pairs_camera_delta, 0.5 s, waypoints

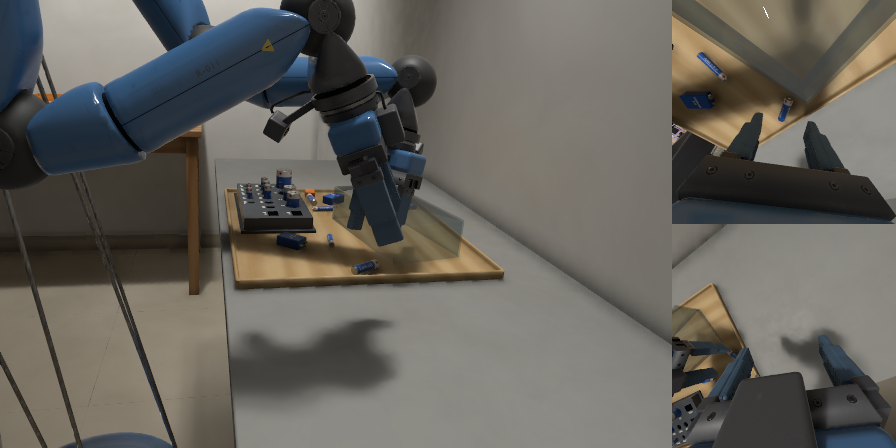R 59 -13 619, 35 86 38, -8 43 -90, 94. L 57 6 822, -24 96 14, 75 27 -60, 58. Base. Camera 1121, 7 -94 -32

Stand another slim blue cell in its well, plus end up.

R: position x=+0 y=+0 z=+0 | L: position x=+4 y=+17 z=+7 rotation rx=-2.1 ry=+6.6 rz=+2.7 | base forward=+0 left=+0 turn_left=+0.0
